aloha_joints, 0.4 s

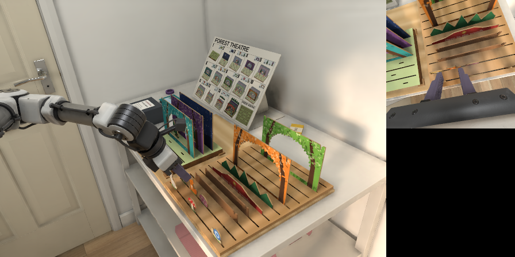R joints -83 81 99 140 -51 -76 -60, 650 64 101, 50 1 -86, -1 -100 -1, 35. Torso joints 678. Base. Camera 408 -507 591, 39 77 -50, 86 -50 -9
[-1.456, 1.406, 1.733, 2.448, -0.885, -1.324, -1.039, 0.32, 0.678, 0.000, 0.000, 0.000]

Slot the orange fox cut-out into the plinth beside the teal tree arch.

[-1.448, 1.385, 1.769, 2.428, -0.840, -1.306, -1.059, 0.32, 0.681, 0.000, 0.000, 0.000]
